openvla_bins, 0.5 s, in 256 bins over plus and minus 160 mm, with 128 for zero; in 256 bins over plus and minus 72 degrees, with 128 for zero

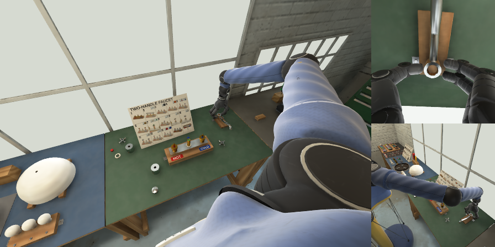R 278 -64 1201, 0 70 71, -93 27 -26, 42, tips 0 -33 159, 15 31 160, -15 32 160. Base. Camera 850, 0 -70 -71

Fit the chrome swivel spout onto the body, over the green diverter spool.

128 128 128 128 128 128 52 128 126 128 128 123 128 128 123 128 128 128 128
